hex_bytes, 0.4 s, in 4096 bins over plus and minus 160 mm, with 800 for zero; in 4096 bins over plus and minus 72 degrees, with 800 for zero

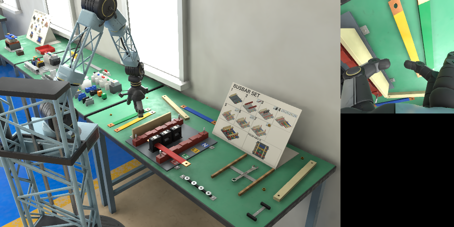R -218 988 1751, -1 100 0, -31 0 95, 33, tips 0 -29 158, 30 125 157, 0 27 160, -30 125 157. Base. Camera 1066, -2 49 87, 100 4 0

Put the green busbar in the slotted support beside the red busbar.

914C058DF80D80063EC8F800800800800800800800800800800800800800800800
